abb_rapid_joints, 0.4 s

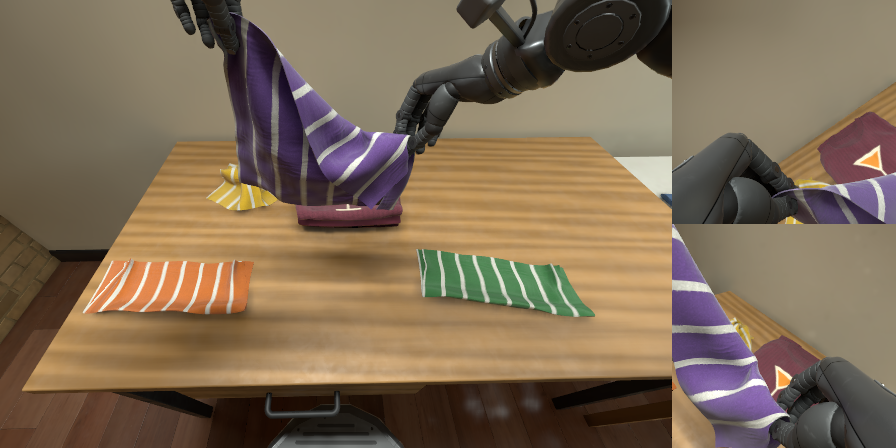R joints 132 51 -107 114 101 -54 53, 466 -106 1141, -10 31 -95, 95 31 0, 0, tips 17 44 123, 21 59 124, 4 53 126, -12 51 122, -28 53 109. L joints 113 31 -57 103 72 -110 64, 480 116 1276, 15 -4 -99, -99 -1 -15, 0, tips 14 -42 125, 23 -51 126, 3 -47 125, -12 -47 122, -28 -49 110. Torso joints 285. Base. Head 0 46. Camera 121 -1 1373, 65 0 -76, 0 -100 0
T_ROB_R: MoveAbsJ [131.6,50.8,-106.7,114.1,101.1,-54.5,53.2], vmax, fine, tool0;
T_ROB_R: g_MoveTo 0.0;
T_ROB_R: Set_thumb [16.8,43.7,123.4];
T_ROB_R: Set_index [21.4,59.0,124.1];
T_ROB_R: Set_middle [4.0,53.1,126.5];
T_ROB_R: Set_ring [-12.5,51.0,121.9];
T_ROB_R: Set_little [-27.9,53.1,109.0];
T_ROB_L: MoveAbsJ [113.1,31.4,-57.4,102.9,71.7,-109.9,63.7], vmax, fine, tool0;
T_ROB_L: g_MoveTo 0.0;
T_ROB_L: Set_thumb [14.2,-42.2,124.9];
T_ROB_L: Set_index [22.8,-50.9,125.8];
T_ROB_L: Set_middle [3.4,-46.9,124.9];
T_ROB_L: Set_ring [-12.1,-46.7,121.9];
T_ROB_L: Set_little [-28.0,-48.6,109.6];
Set_torso [284.9];
Set_base [0.0,0.0,0.0];
Set_head [0.0,45.8];

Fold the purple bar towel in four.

T_ROB_R: MoveAbsJ [130.5,51.0,-107.4,114.9,99.7,-52.7,54.7], vmax, fine, tool0;
T_ROB_R: Set_thumb [18.8,68.7,111.0];
T_ROB_R: Set_index [20.5,47.8,119.8];
T_ROB_R: Set_middle [4.8,42.1,121.0];
T_ROB_R: Set_ring [-12.5,51.6,121.7];
T_ROB_R: Set_little [-27.9,53.6,109.0];
T_ROB_L: MoveAbsJ [115.9,30.5,-60.3,101.4,72.5,-110.0,62.8], vmax, fine, tool0;
T_ROB_L: g_MoveTo 0.3;
T_ROB_L: Set_thumb [18.4,-72.5,110.1];
T_ROB_L: Set_index [18.6,-32.8,117.8];
T_ROB_L: Set_middle [4.7,-39.3,121.1];
T_ROB_L: Set_ring [-12.1,-47.3,121.9];
T_ROB_L: Set_little [-28.0,-48.6,109.5];
Set_base [0.0,-0.1,0.0];
